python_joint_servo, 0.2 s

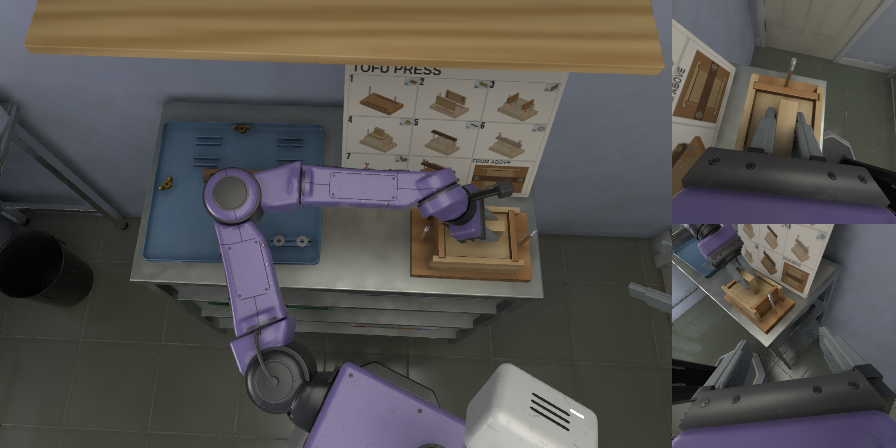R joints 137 74 55 105 121 74 -73, 506 -238 208, 22 73 -64, 96 -29 0, 94. L joints 104 48 81 115 85 57 -16, 495 28 112, 25 -58 -78, -92 -40 0, 26. Torso joints 668. Base. Camera 64 145 1048, 31 16 -94, 44 -90 -1
right.servo_j([2.386, 1.295, 0.954, 1.828, 2.111, 1.290, -1.277])
right.gripper.move(0.094)
left.servo_j([1.818, 0.841, 1.421, 2.008, 1.477, 0.993, -0.276])
left.gripper.move(0.026)
torso.move(0.668)
base.move(0.000, 0.000, 0.000)

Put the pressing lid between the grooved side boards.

right.servo_j([2.387, 1.296, 0.954, 1.829, 2.110, 1.290, -1.276])
left.servo_j([1.781, 0.845, 1.392, 2.022, 1.439, 0.943, -0.251])
left.gripper.move(0.000)
